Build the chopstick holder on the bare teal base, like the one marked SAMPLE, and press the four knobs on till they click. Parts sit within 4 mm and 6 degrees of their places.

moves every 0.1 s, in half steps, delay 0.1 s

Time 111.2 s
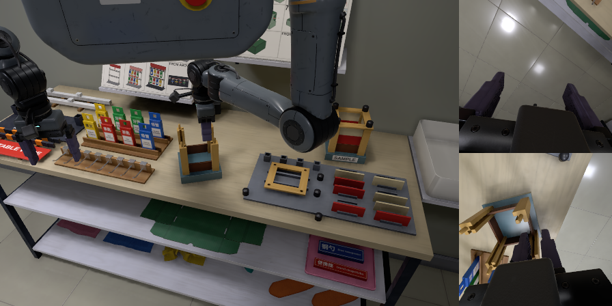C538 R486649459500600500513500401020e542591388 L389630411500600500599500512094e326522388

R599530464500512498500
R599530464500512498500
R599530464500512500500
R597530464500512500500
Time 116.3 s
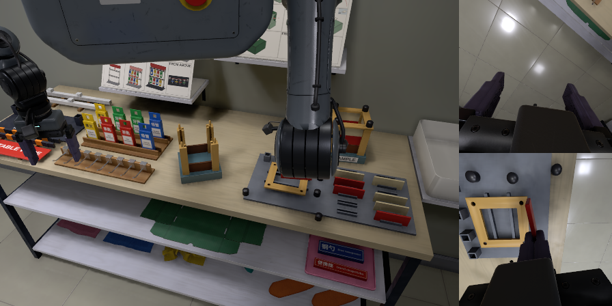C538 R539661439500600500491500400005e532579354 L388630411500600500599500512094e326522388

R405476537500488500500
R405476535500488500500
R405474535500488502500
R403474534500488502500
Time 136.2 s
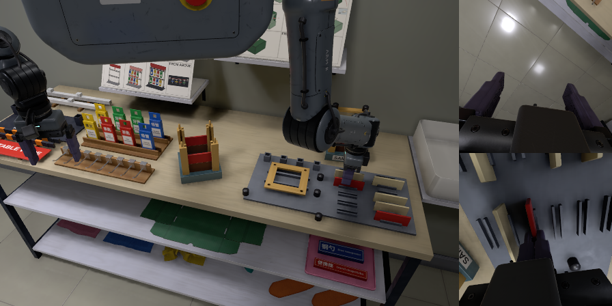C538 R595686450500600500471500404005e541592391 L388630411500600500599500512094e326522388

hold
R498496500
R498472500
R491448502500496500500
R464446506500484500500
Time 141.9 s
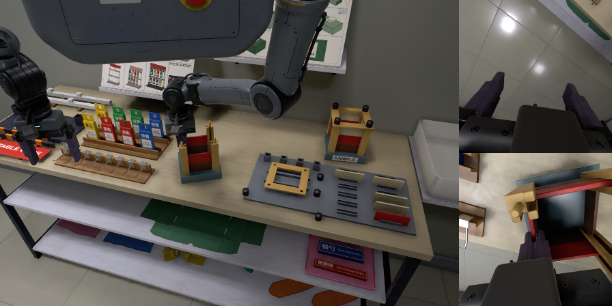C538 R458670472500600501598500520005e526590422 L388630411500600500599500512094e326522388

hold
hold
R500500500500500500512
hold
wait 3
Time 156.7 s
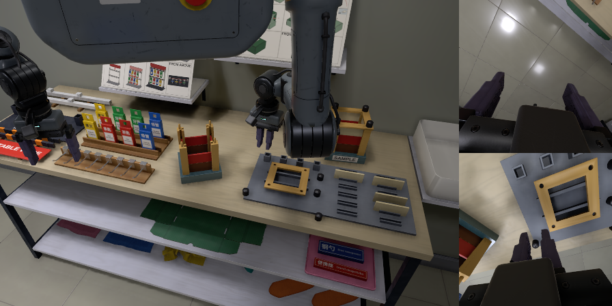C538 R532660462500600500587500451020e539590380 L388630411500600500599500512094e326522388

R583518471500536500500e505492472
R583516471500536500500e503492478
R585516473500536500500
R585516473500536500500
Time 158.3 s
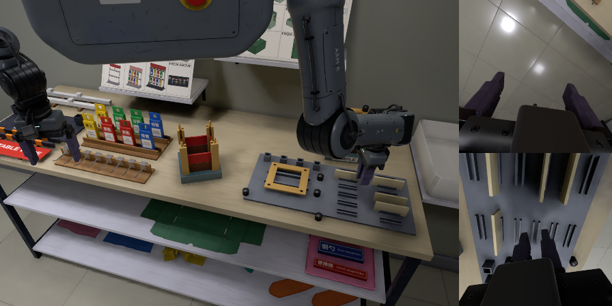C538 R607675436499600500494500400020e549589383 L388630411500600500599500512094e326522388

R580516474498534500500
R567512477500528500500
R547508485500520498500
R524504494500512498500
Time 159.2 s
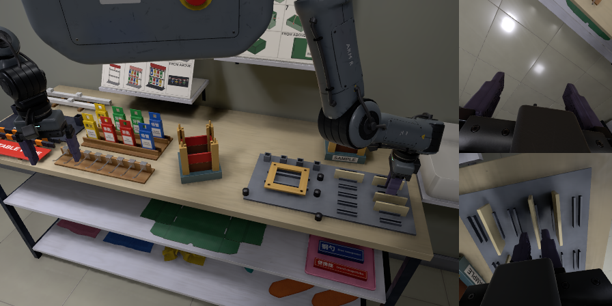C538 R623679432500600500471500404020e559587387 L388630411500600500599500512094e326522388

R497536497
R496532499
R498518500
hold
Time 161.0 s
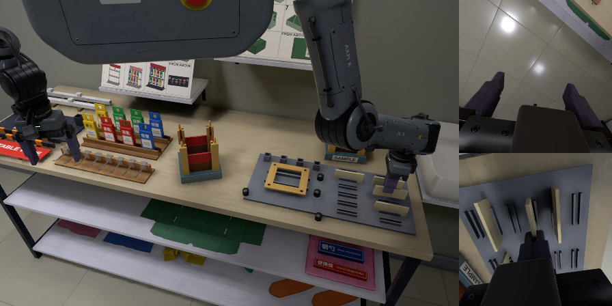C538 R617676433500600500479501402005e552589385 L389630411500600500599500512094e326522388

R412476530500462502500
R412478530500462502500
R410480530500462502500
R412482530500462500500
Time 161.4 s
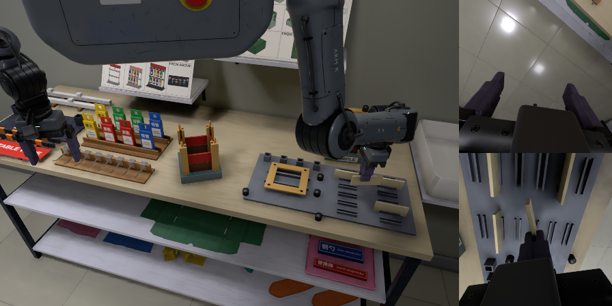C538 R597671439500600500507500400005e543590381 L388630411500600500599500512094e326522388

R413480528500462500500
R413480528500462502500
R413480528500464502500
R413480528500464500500
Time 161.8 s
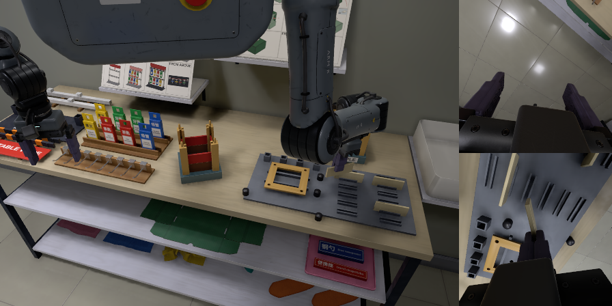C538 R578666446500600500536500407005e536589378 L388630411500600500599500512094e326522388

R413480528502462500500e492496490
R415480529500462502500e492500498
R415480529500464502500e488502505
R412480530500464502500e487504509
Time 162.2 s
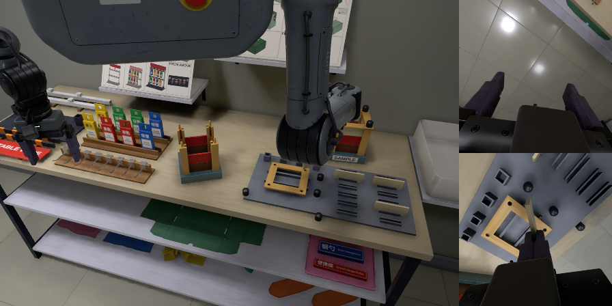C538 R559661452500600500561500421005e534589376 L388630411500600500599500512094e326522388

R413480528500464500500e487504511
R414480531500464500500
R414478531500462500500
R412478530500462502500
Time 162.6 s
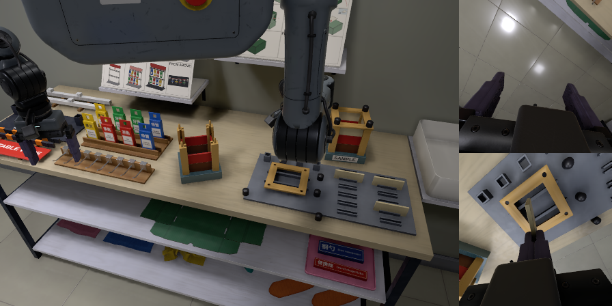C538 R540657459500600500580500441005e531590380 L388630411500600500599500512094e326522388

R413480528500464502500
R413480528500464500500
R415480529500462500500
R415480529500462500500
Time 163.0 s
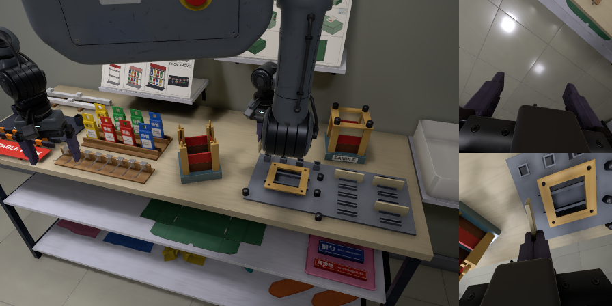C538 R520652465500600500594500466005e526591386 L388630411500600500599500512094e326522388

R413478528500464500500
R413478528500464502500e480502532
R415480529500464502500e481500535
R415480529500464500500e473500543
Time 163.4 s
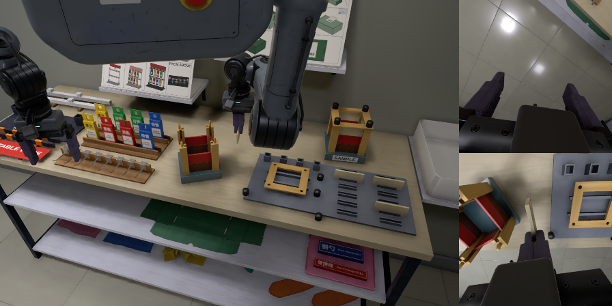C538 R501647472500600499600500494005e521591394 L388630411500600500599500512094e326522388

R417480527500464500500e470498546
R435492521500472500500e484498541
R459506515500482500500e500500533
R482510506e504502517
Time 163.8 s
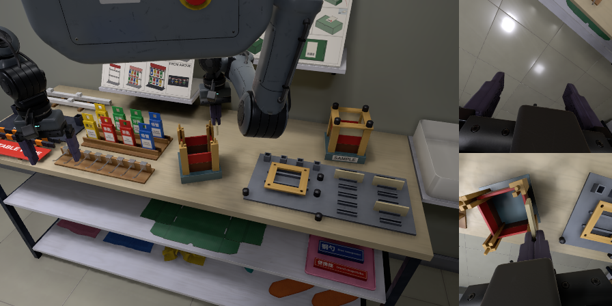C538 R485645477501600500598500517005e517591403 L388630411500600500599500512094e326522388

R494504501501498502500
hold
R502500500500500500500
hold
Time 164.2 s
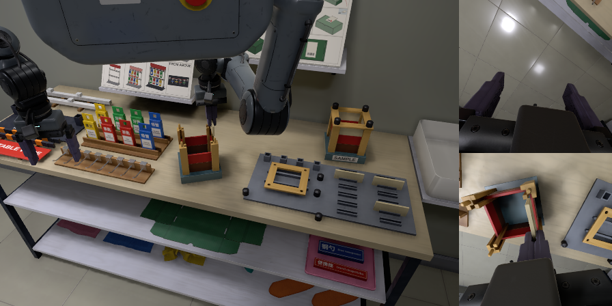C538 R484646477500600500598500520005e518592404 L388630411500600500599500512094e326522388

R500510502
R500522502
R500526502
R500524500
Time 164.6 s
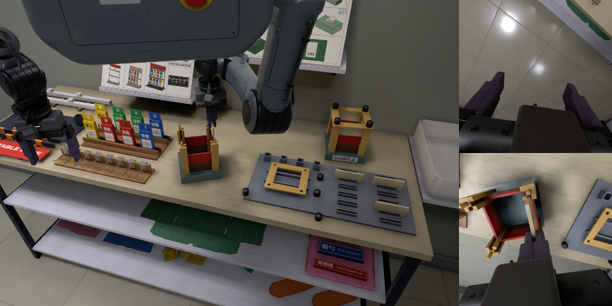C538 R484649478500600500598500520005e522592406 L388630411500600500599500512094e326522388

R500520500
R502514500
R500508500
R500504500
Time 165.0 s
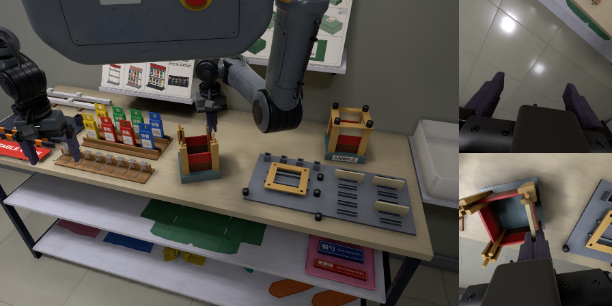C538 R484653478500600500598500520005e526592408 L388630411500600500599500512094e326522388

hold
hold
R498518500
R498536500
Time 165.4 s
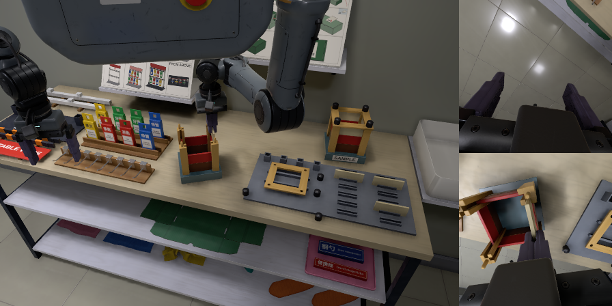C538 R484653478500600500598500520005e528592409 L388630411500600500599500512094e326522388

R502538500
R502530500500500500500
R500516498
R500504500
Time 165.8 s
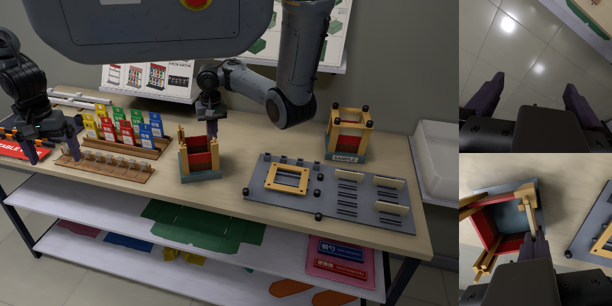C538 R484661478500600500598500520005e534592414 L388630411500600500599500512094e326522388

hold
hold
R500502500500500500512
hold
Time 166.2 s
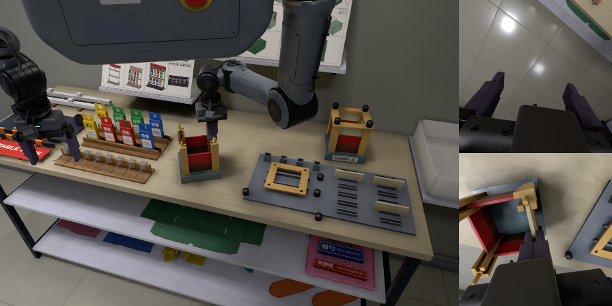C538 R484661478500600500598500520005e535592414 L388630411500600500599500512094e326522388

hold
hold
R500500500
hold
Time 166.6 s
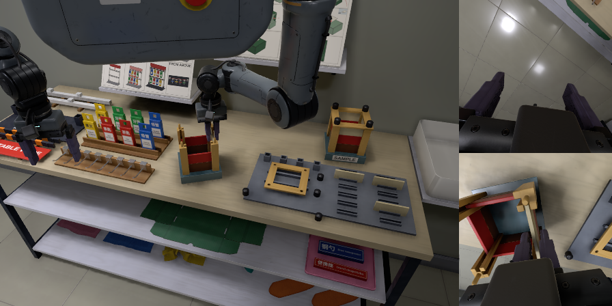C538 R484661478500600500598500520017e535592414 L388630411500600500599500512094e326522388

hold
hold
R500472500500502500503
R509448498500504500500
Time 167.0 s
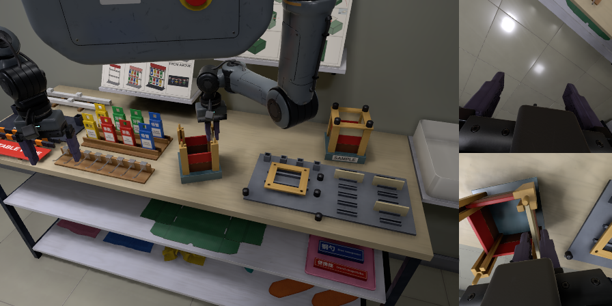C538 R484659478500600500598500519017e532592412 L389630411500600500599500512094e326522388

R539464491500516500500
R576492485500530500500
R593508483500536498500
R591514483500536500500
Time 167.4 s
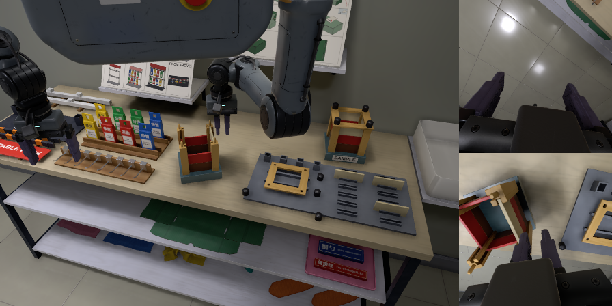C538 R498655475500600500600500500020e531593400 L389630411500600500599500512094e326522388

R588516484500536500500e527498465
R589516482500538500500e526496469
R591516483500538498500
R591516483500536500500
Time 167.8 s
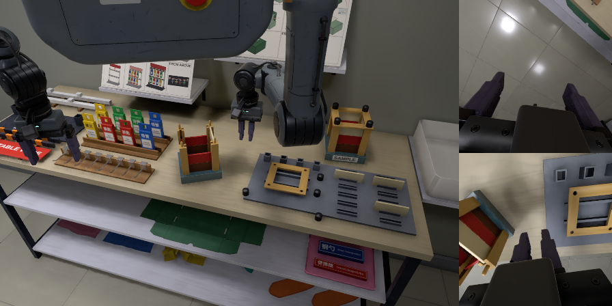C538 R517658471500600500596500472020e537592392 L388630411500600500599500512094e326522388

R588516484500536500500
R588516484500536500500
R589516482500536500500
R589516482500536500500
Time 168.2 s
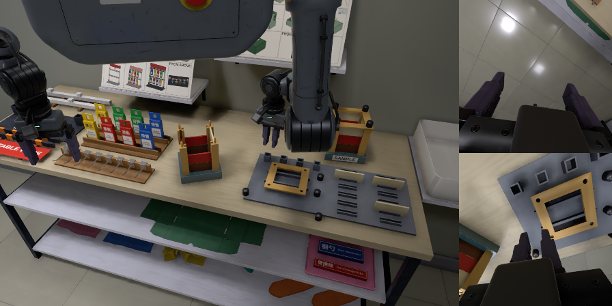C538 R537662468499600500584500446020e540591386 L388630411500600500599500512094e326522388

R588516484500536498500
R588516484500536498500
R591516483500538500500e513498499
R588516484500538500500
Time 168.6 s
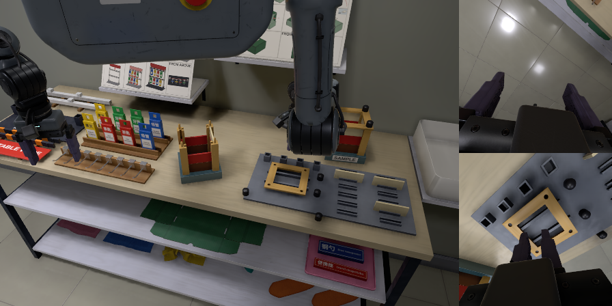C538 R557666464499600500566500425020e541591385 L388630411500600500599500512094e326522388

R590514485500536498500
R591514483500536498500
R589516482500536500500
R588516484500536500500
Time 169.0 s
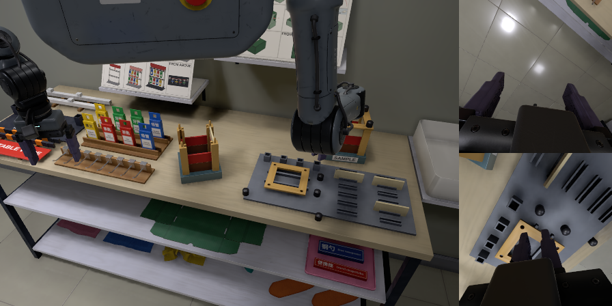C538 R577669460500600500542500409020e544591387 L388630411500600500599500512094e326522388

R588516484500536500500
R591516483500536500500
R590514485499536498500
R588514484499536498500e543494519
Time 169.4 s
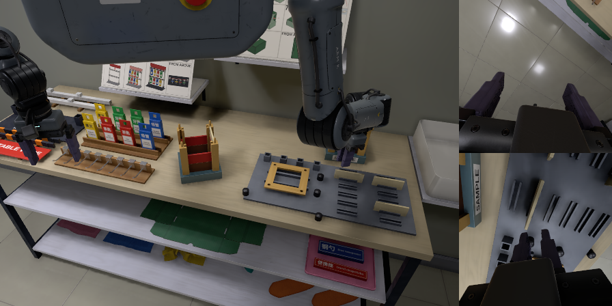C538 R597673456500600500516500401020e550590391 L388630411500600500599500512094e326522388

R588514484500536500500e546490521
R591514483500538500500
R588516484500536498500
R584516483500534498500
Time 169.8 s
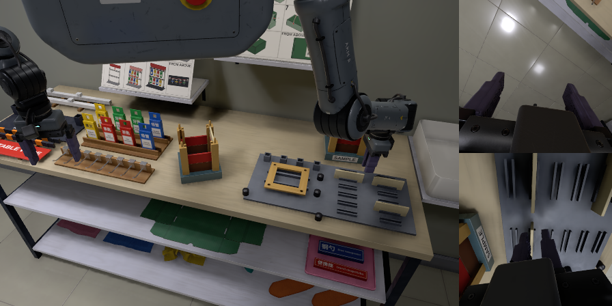C538 R616676453499600500487500401020e560588397 L388630411500600500599500512094e326522388

R571512486500528500500
R551508492500520500500
R526504496500512498500
R507500498
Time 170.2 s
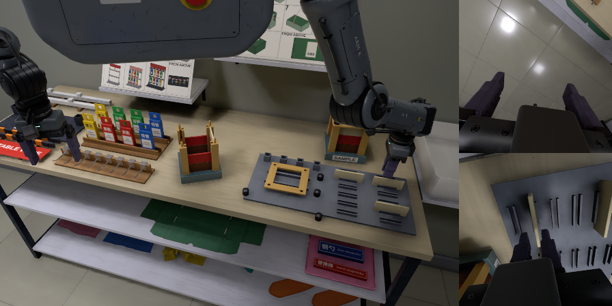C538 R628678451499600500471500404020e567585402 L389630411500600500599500512094e326522388

hold
hold
R498518500
R499534498
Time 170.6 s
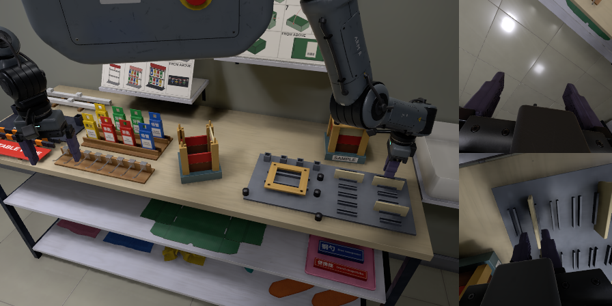C538 R628681450500600500471500404020e568585402 L388630411500600500599500512094e326522388

R499538498
R500532500
R500518500
hold
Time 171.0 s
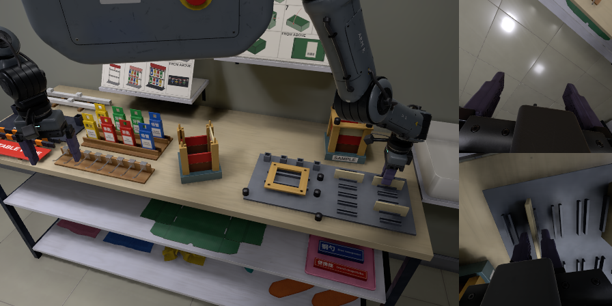C538 R628686450500600500471500404020e570584404 L388630411500600500599500512094e326522388

hold
hold
R498500500500500500480
hold
hold
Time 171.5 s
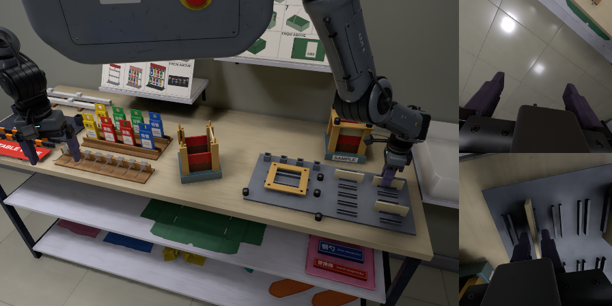C538 R628686450500600500471500404020e570584404 L388630411500600500599500512094e326522388

hold
hold
hold
R500486500
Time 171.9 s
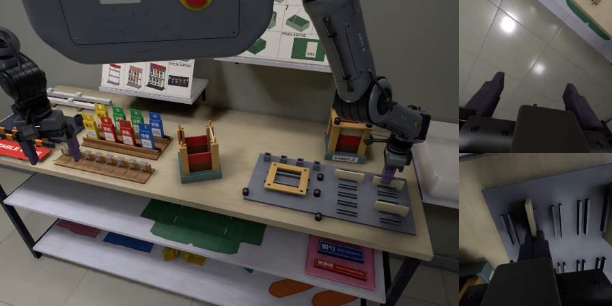C538 R628686450500600500471500404005e570584404 L388630411500600500599500512094e326522388

R500458502
R486436505
R465424510500496500500
R437436516500494502500
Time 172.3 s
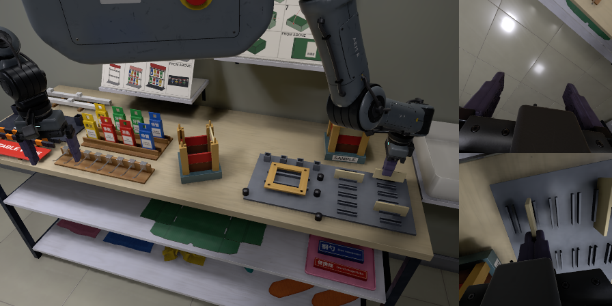C538 R624674451500600500472501404005e562587399 L389630411500600500599500512094e326522388

R411460520498492501500e431522487
R397478525498492500500
R393482526500490500500
R393484528501490502500
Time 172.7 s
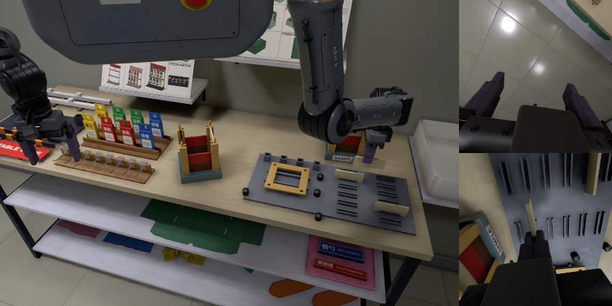C538 R603667456501600500478500402005e546592396 L388630411500600500599500512094e326522388

R393484528500490502500
R395482526500492500500
R395482526500492500500
R395484524500490502500
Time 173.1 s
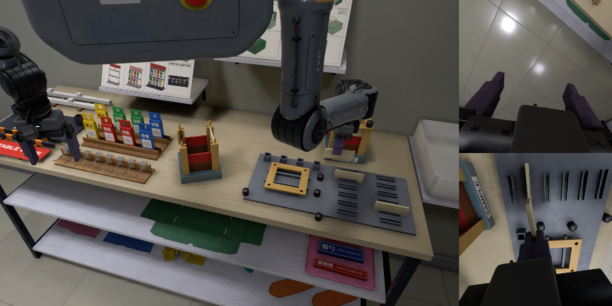C538 R580663462500600500485500401005e533592391 L388630411500600500599500512094e326522388

R395484526500490502500
R395484526500492500500
R395482526500492500500
R395482524500490500500
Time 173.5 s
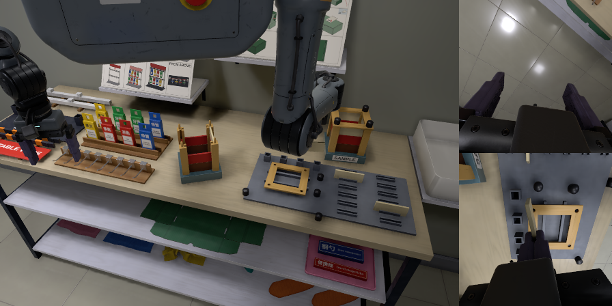C538 R556659468500600499492499400005e529591386 L388630411500600500599500512094e326522388

R395482526501490502500
R397482527501490502500
R395482526500490500500e506504518
R395482526500492500500e506504526
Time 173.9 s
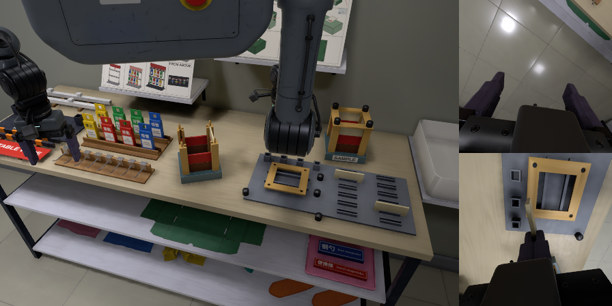C538 R533655473500600500500500400005e530592387 L388630411500600500599500512094e326522388

R397482527500492502500
R395484526500490502500
R395484526500490500500
R397482525500490500500
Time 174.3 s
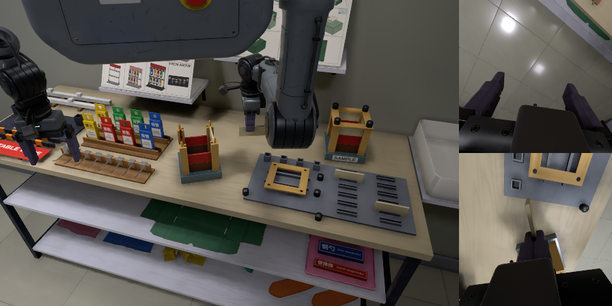C538 R510651479500600500507500400005e530592394 L388630411500600500599500512094e326522388

R395482524500490502500
R393482526500492502500
R395482526500492500500
R397482527500490500500
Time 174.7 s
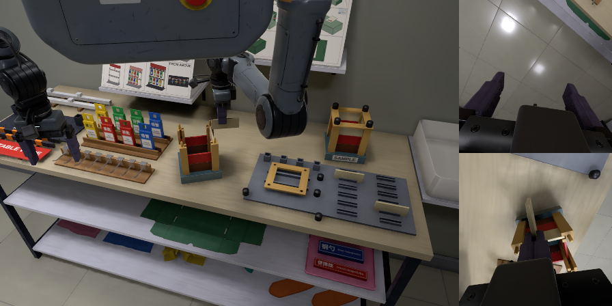C538 R486647485500600500513500401005e526592406 L388630411500600500599500512094e326522388

R397482525500490500500
R408488521501492502500
R435502515501494502500
R465510508
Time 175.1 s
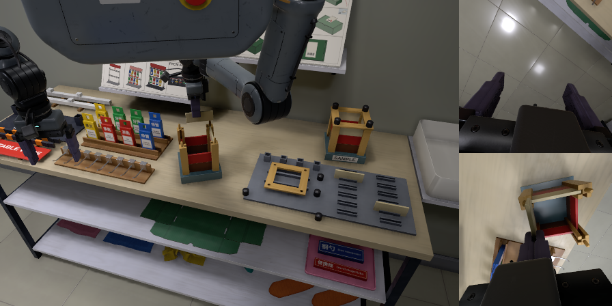C538 R467645489500600500520500402005e519590417 L388630411500600500599500512094e326522388

hold
R498502500500500500500
hold
hold
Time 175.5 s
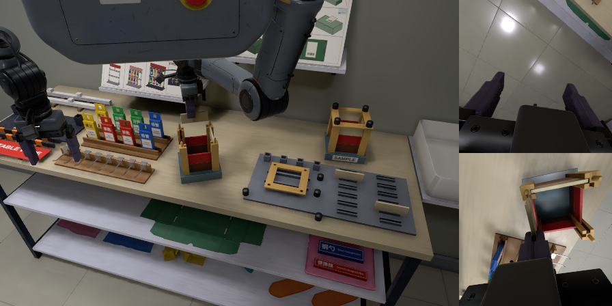C538 R465646490500600500520500402005e519590418 L388630411500600500599500512094e326522388

R501516502
R500534502
R500534500
R500524500
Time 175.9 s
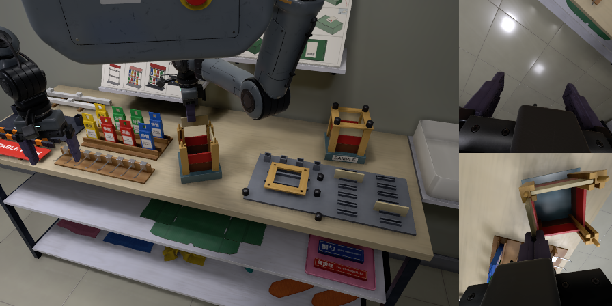C538 R465651490500600500520500402005e520590420 L388630411500600500599500512094e326522388

R502514500
hold
hold
hold
R498518500
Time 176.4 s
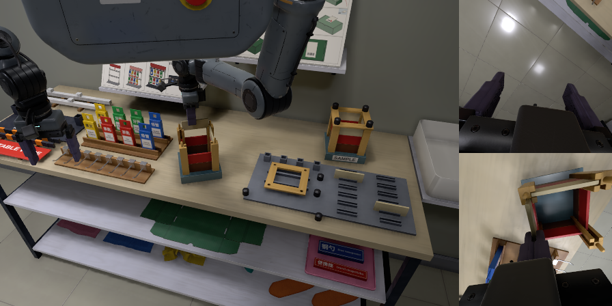C538 R466653490500600500520500402005e520590420 L388630411500600500599500512094e326522388

R498536500e508496518
R500538500
R502530500
R500518498
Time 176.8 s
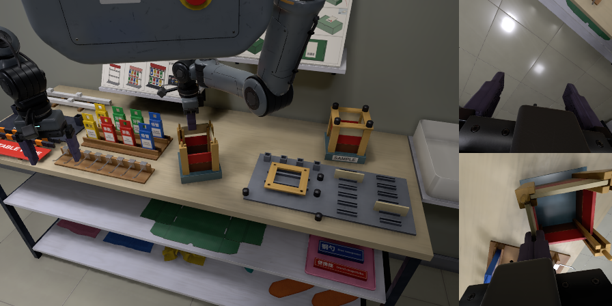C538 R466660490500600500520500402005e522589423 L388630411500600500599500512094e326522388

hold
hold
R500502500500502500512
hold
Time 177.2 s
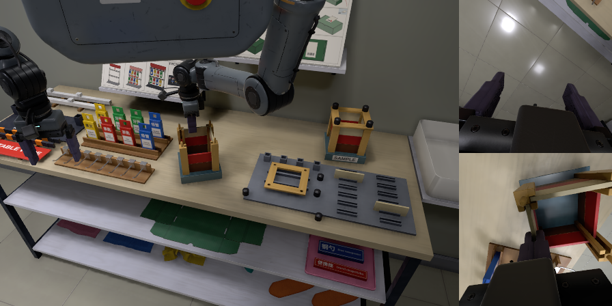C538 R465661490500600500519500402005e522589423 L388630411500600500599500512094e326522388

hold
hold
hold
hold
R500472500500500500503
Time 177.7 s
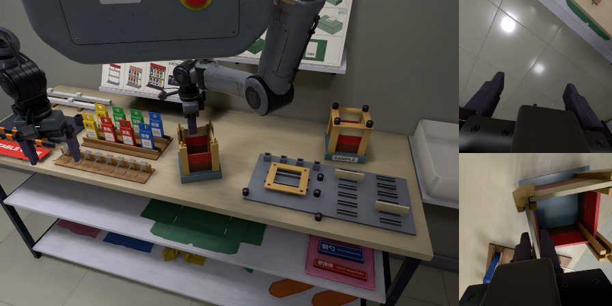C538 R465661490500600500519500402017e522589424 L388630411500600500599500512094e326522388

R502444499
R517428496
R539428491500504500500
R568462483498508500500
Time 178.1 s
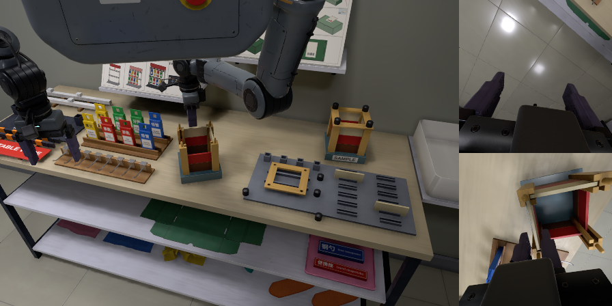C538 R468649489500600500519500402020e521590416 L388630411500600500599500512094e326522388

R592504479499510498500
R604524478500510498500
R602526477500510500500
R600528477500510500500
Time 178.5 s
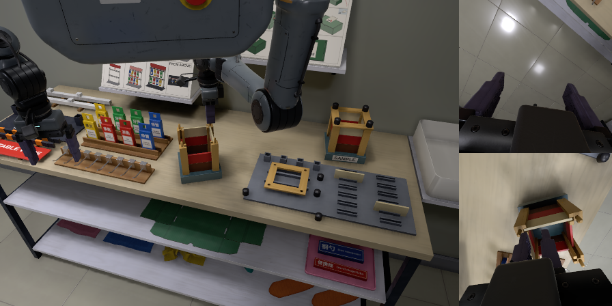C538 R491650484500600500510500401020e528592404 L388630411500600500599500512094e326522388

R600528477500512500500
R602526477500512500500
R600526477500510500500
R598526478500510498500e515498471
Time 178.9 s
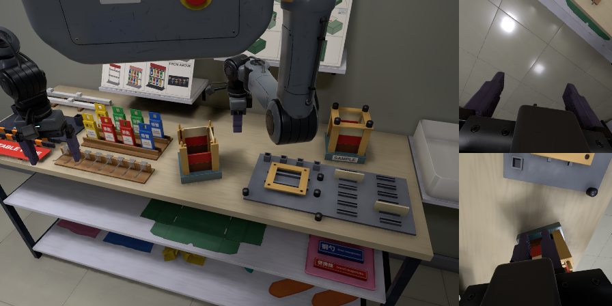C538 R511655480499600500503500400020e533592393 L388630411500600500599500512094e326522388

R600526477500510498500e516498477
R602526479500510500500
R600528477498510500500
R598526476500512500500
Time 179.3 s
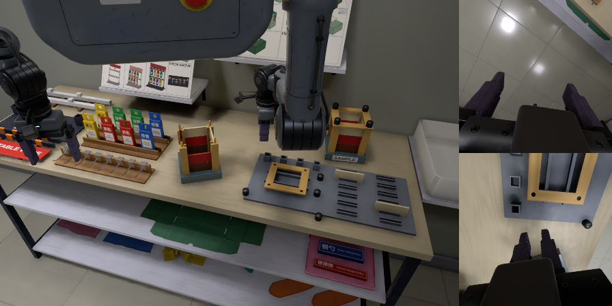C538 R533661475499600500495500400020e535592389 L388630411500600500599500512094e326522388

R600524477500512498500
R600526477500510498500
R600526479500510500500
R600526479500510500500e527498509
